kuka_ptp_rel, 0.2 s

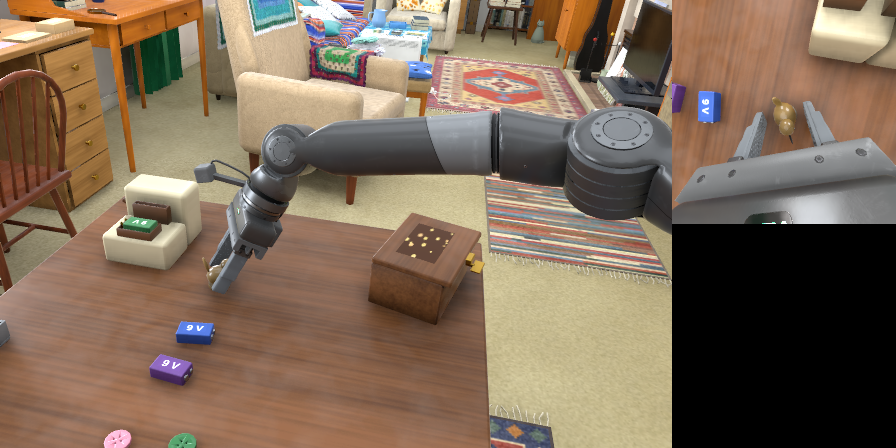R joints -93 -84 -116 42 -48 54 -38, 430 -776 25, 47 -16 -87, -32 -95 0, 54. Camera 677 -123 511, -50 -71 -50, -84 55 5

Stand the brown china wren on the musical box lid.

PTP_REL {A1 -0.14, A2 -0.13, A3 0.12, A4 -0.41, A5 0.05, A6 0.13, A7 -0.26}
GRIP(23.9)
